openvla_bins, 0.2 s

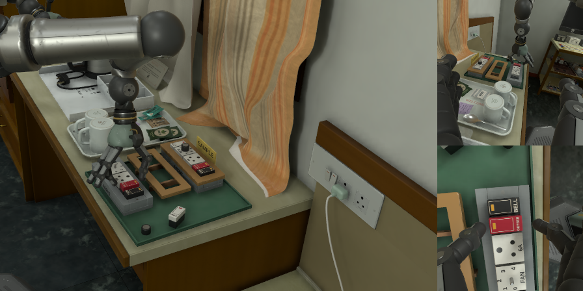R -238 85 1466, 1 98 20, -83 12 -54, 61, tips 0 -41 144, 23 92 138, 0 37 146, -23 93 137. L -475 -333 1720, 64 50 -59, -74 20 -64, 126, tips 0 76 145, 23 -74 147, 0 -74 147, -23 -74 147. Camera 927, 8 -85 -52

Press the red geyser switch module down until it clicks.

120 125 120 123 122 138 119 128 129 128 128 133 123 128 126 128 128 130 127 128 128 128 128 128 128 255 128 128 128 128 128 128 128 128 128 128 128 128
